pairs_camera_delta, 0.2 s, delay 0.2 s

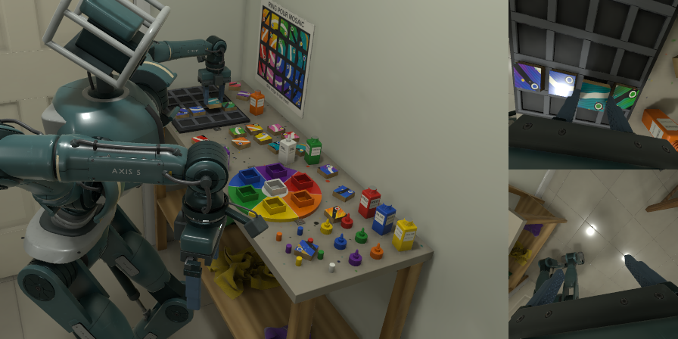R -83 173 889, -7 84 53, -17 51 -84, 110. L -151 -257 2018, -8 84 54, 89 -18 41, 47. Base. Camera 923, 7 -84 -53

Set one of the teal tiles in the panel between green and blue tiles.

R: position x=+0 y=+0 z=+0 | L: position x=-1 y=+18 z=+12 grip=-8 | base forward=+0 left=+0 turn_left=+0.0
